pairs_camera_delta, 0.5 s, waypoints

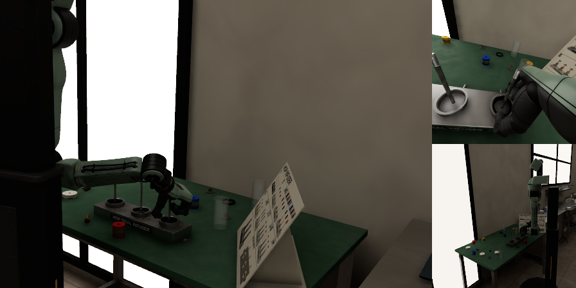R -158 237 1546, -27 83 49, 79 -10 61, 36, tips 20 18 136, 20 94 137, 8 52 89, -13 48 79. Base. Camera 660, 5 -97 -23

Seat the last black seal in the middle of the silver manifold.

position x=+10 y=-107 z=-19 rotation rx=-0.4 ry=+0.6 rz=+0.2 grip=-1 thumb thumb_x=+0 thumb_y=+0 thumb_z=+0 index index_x=+0 index_y=+0 index_z=+0 middle middle_x=+0 middle_y=+0 middle_z=+0 ring ring_x=+0 ring_y=+0 ring_z=-1 | base forward=+0 left=+0 turn_left=+0.0
